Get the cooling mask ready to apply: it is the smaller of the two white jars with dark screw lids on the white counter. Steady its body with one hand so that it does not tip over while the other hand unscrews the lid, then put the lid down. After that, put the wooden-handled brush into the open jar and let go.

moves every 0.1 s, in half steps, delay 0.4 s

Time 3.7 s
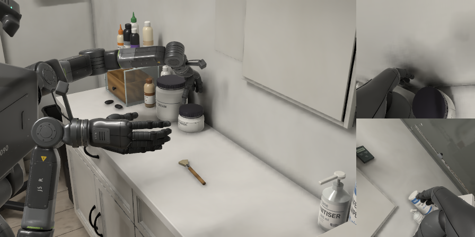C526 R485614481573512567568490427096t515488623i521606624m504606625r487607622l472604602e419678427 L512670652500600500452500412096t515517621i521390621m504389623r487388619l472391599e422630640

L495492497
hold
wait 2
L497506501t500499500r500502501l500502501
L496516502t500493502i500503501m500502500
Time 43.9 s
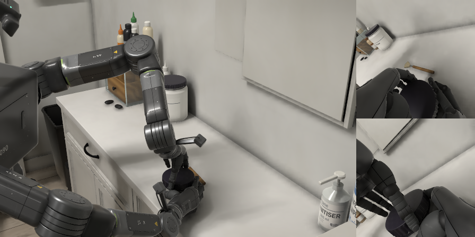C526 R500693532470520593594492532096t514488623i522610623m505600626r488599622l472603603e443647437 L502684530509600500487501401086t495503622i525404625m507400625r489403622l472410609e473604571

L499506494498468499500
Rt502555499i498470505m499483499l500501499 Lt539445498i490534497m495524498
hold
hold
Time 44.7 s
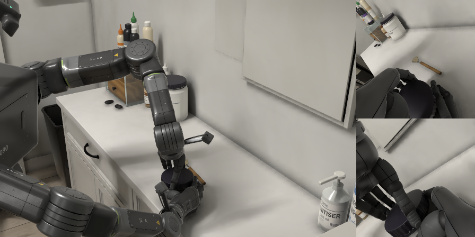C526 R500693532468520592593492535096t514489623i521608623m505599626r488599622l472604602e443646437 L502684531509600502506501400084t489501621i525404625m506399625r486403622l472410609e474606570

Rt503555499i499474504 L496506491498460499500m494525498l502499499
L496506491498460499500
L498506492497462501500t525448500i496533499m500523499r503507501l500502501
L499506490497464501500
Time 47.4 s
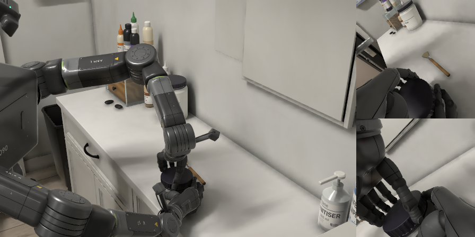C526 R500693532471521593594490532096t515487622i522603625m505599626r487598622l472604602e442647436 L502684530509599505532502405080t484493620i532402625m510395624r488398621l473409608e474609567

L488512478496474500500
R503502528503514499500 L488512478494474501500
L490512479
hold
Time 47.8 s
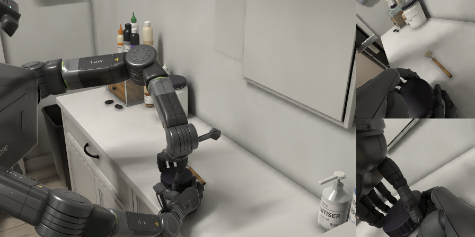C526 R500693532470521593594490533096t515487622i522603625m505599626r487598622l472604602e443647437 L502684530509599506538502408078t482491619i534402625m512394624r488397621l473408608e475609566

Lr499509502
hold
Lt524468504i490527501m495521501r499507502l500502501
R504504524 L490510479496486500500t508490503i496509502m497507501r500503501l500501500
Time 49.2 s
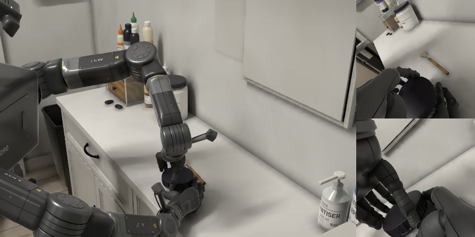C526 R501693532474520595595490528096t516488623i521604625m504600626r486598622l472604602e442649435 L501684530510599503521501402096t490501620i533393623m512386620r489390620l474404607e474606568

L497496501500536500500t500498501m499504503
L498496499500536500500t494495502m499504502l499496498
L498498499500534500500t493495502
Rt499558498i499470504 L497500501500534500500t495496501l499498498
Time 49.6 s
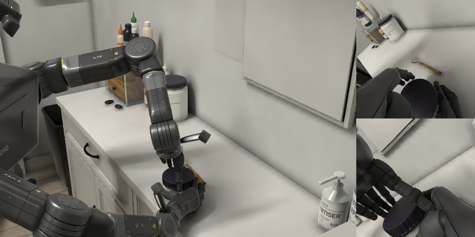C526 R501693532475520595596490527096t516488623i521604625m504600626r487598622l472604602e441649434 L501683531510599500496500400096t522521619i521391623m505387621r488390620l473395602e473604572

L498502499501534498500l500501500
L500502500501532498500t497498500
L501500498500528500500t500501500
L501500498500520500500t501501500
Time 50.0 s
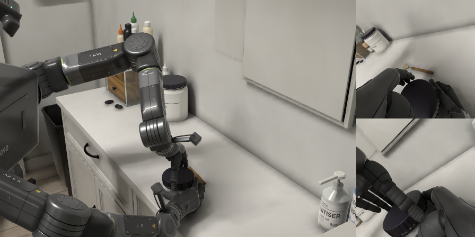C526 R501693532475520595596490527096t516488623i521604625m504600626r487598622l472604602e441649434 L501683531510599497470500404096t516515621i521391623m504391623r488390620l472392600e472602576

L498500499500512500500
L497500501500506500500
Rt498558498i499470504
L498498499
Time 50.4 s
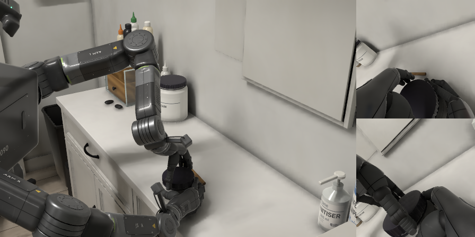C526 R501693532475520595596490527096t516488623i522604625m504600626r487599622l472604602e441649434 L501684531509599495452500412096t514515622i521391623m504391623r488390620l472393600e472601579

hold
hold
L497498501500492500500
L493498503500484500500
L493498503500480500500
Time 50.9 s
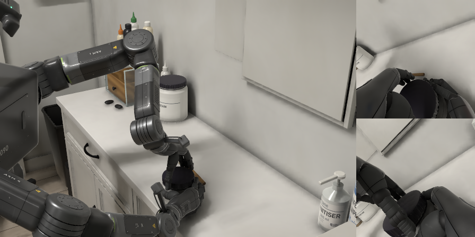C526 R501693532475520595596490527096t516488623i522604625m504600626r487599622l472604602e441649434 L501684531509599495450500414096t515515622i521391623m504391623r488390620l472393600e471601579

L495498504500482500500e501496491
hold
L497496501
hold
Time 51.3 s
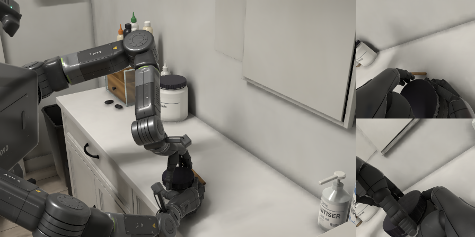C526 R501693532475520595596490527096t516488623i522604625m504600626r487599622l472604602e441649434 L501684531510599496458500409096t515515622i521391623m504391623r488390620l472393600e472601578

Lt500495502i500506503m500504502r500506502l500504503
Lt500490503i500511503m500510502r500511502l500508505
Lt500489502i500512502m500511501r500511501l500508505
Li500509500m500511500r500511500
Lt500507498i500500501m500512500r500512500l500503502
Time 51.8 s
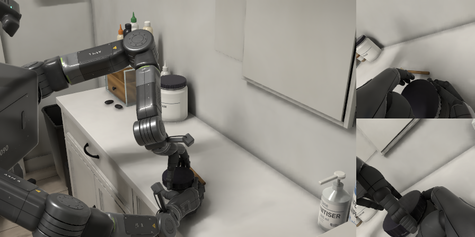C526 R501693532475520595596490527096t516488623i522604625m504600626r487599622l472604602e441649434 L500684532510599496462500408096t515514622i521392623m504392624r488391620l472394601e472600577

Lt500497501i500506502m500502501r500504500l500504502
Rt498557498r500493501 Lt501472503i499518502m500506501
Lt502450500i499529501m500513500
Lt503447497i499531500m500517499
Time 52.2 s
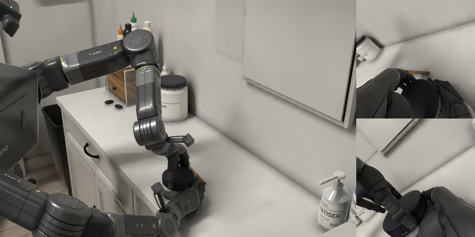C526 R501693532475520595596490527096t516488623i522604625m505600626r487599622l472604602e441649434 L501684532510599496462500408093t515509623i521400625m504403625r488407622l472402606e472600577

Lt503446497i499536498m501522498r500501500l500501501
Lt503444497r500505500l500505502
hold
Lr500508500
R499500502 L497502498501492498500
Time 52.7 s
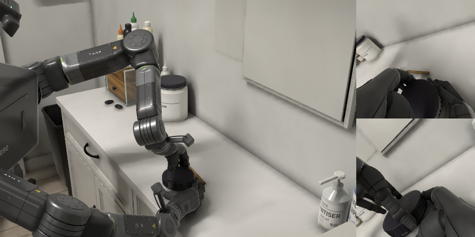C526 R501693532475520595596490527096t515488623i522604625m505600626r487599622l472604602e441649434 L500684532509599496461500408088t515506624i522402626m504403625r488407622l472406607e472600577

R500500504 L496508495501482498500
R500500507 L495512492503474499500
R504500509 L494512491502468501500t507442497
R504502512 L494510491502466501500t512443497i496536497m499523498
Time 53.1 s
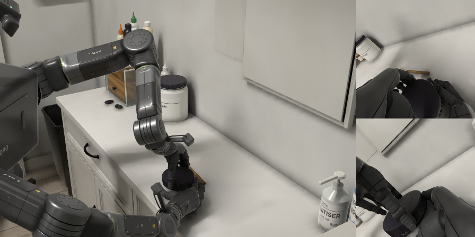C526 R501693532475520595596490527096t515488623i522604625m505600626r487599622l472604602e441649434 L500684532510599496463500407089t514507624i522403626m504404625r488410621l472410609e472600577

R506502513 L492510490499466502500t509442496i496535497m498521498r500508501
R506502516t503559498i498471504m499485499 L490510489499466502500
R506502516 L489510488499464502500t513444497i495535498r499509501
R508502517 L487510487500464500500r499508501
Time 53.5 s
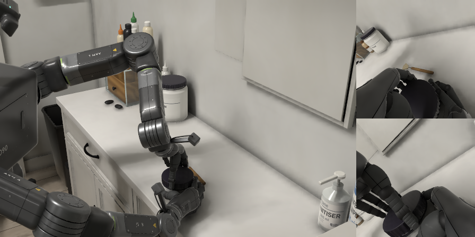C526 R501693532473520594595490529096t515488623i523604625m505600626r487598622l472604602e442648436 L501684531511599498481501402088t505505624i525403625m507401625r488406621l472410609e473602574

R507502519 L485510486500464500500
R507502519 L485510486499466502500t520448498r499509501
L487510487498468503500
R507504519 L488510485498468503500t523450499r498510502l501503501
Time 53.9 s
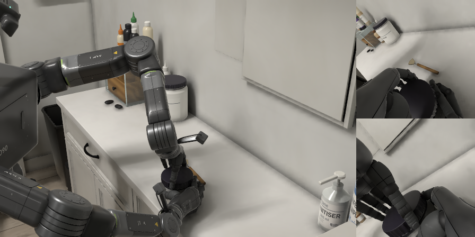C526 R500693532471520593594489532096t515487622i523603625m505599626r488598622l472604602e442648437 L501684531512599501500501400085t494500622i529402625m510398624r489401621l472410609e473604571

L486510484497468501500
L485510486497472501500
Lt526452500m492527500r498510502
hold
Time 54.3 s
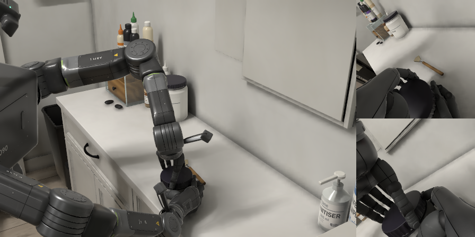C526 R500693533469520593594489534096t515486622i524602626m505599626r487597622l472604602e443647438 L501684531511599503513501401082t487496620i531403625m512396624r490398620l472409609e474606569

hold
R506504516 L487510487
R506504513 L488510490
R505504510 L489510491
R505504508 L490510494
R504504505 L492510495497482501500
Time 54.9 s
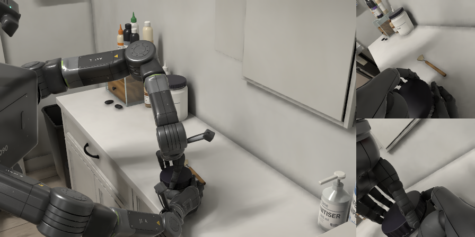C526 R500693533468521593593489534096t514486622i524601626m505599626r487597622l472604602e443647438 L501684531511599504518502402081t485495620i532403625m513396624r490397621l472409608e474606569

R503504502 L492510497
L492510497497482501500
R504504500 L492508497497482501500
hold
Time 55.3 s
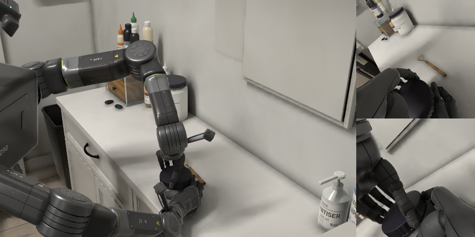C526 R500693533469521593593489534096t514486622i524602626m505599626r487597622l472604602e443647437 L501684531511599503519501402081t483496619i532404625m513397624r490397621l472409609e474606569

hold
hold
R506502502t502560498r501495500 L493508496499488502500t516475506i494515501m496512501r499504501l500502501
R507502500 L493508496500494500500t501500500i500500501m500500501r500500501l501500500
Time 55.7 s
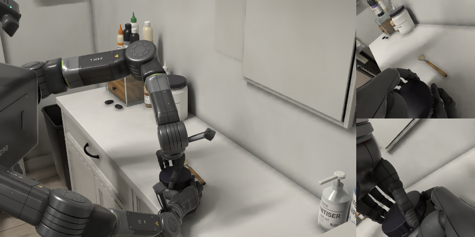C526 R499693532469520593594490534096t515486622i524602626m505599626r487597622l472604602e442647436 L501684532511599503521500402080t481497618i531406625m513398625r489398621l472409609e474607570

R508502498 L492504497500502500500t500501500i500499500m500499500r500499500l500499500
R508500498 L492502497498512499500t501502500i499499500m499499500r500499500l500498499
R507498497t499559498r501497500 L494496501498522499500t500502500i498499500m499499500r500498500
L496494502501530498500t502503500i498499500m498498500r500497500l499496498
L497492501500532496500t514513501i496489498m496492497r499492498l499489495
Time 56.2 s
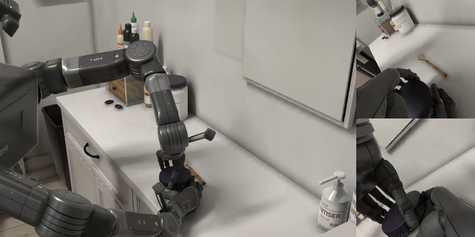C526 R499693532470521593594490532096t516487622i523602625m504599626r487597622l472604602e442648436 L501684532511599503519501402082t480497617i533404625m514396625r489397621l472408608e474606570

R498498499t498558499m501484500 L497492501500534496500t521513502i491486496m494494498r499494498l499484492
L497494501499534497500t520511502i491490497m494497499r499497499l499485492
L498496499499534497500t518506502i494498499m495501501r499500500l500492495
Rt497558499i499471504 L498498499499536494500t513503501i497501500l500497498e494484517
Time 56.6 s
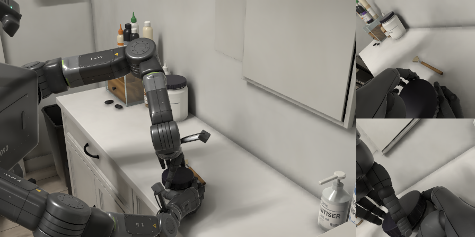C526 R501693532475520595596490528096t516488623i522603625m503600626r487598622l472604602e441649434 L501684532512599500500500400089t482501618i532401625m513394625r489394621l472408608e473604573

L498498499499536494500
L498498499499536494500t504501500i499501500m499500500
L498500499499534494500t502501500
L497504501498532496500
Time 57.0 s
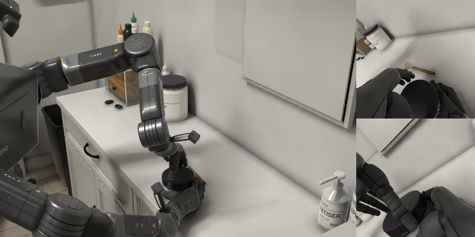C526 R501693532475520595596490527096t515488623i522603625m504600626r487598621l472604602e441649434 L501683532514599496475500403096t508514621i522389622m506390623r488389620l472393600e472601577

L497504501498528496500
L497502501498520496500
Rt497558498m502484499 L498502499499512497500
Lt501500500
